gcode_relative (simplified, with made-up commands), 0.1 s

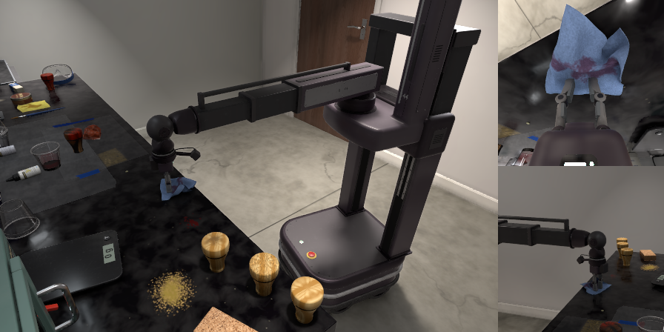R 829 137 913, 1 1 -100, 10 99 1, 22. Camera 917 1022 1515, -32 -79 -53, -93 38 -1

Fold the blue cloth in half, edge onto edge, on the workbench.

G91 G1 X-10.9 Y-2.8 Z0.5 A0.0 B-0.2 C3.9 S21.5
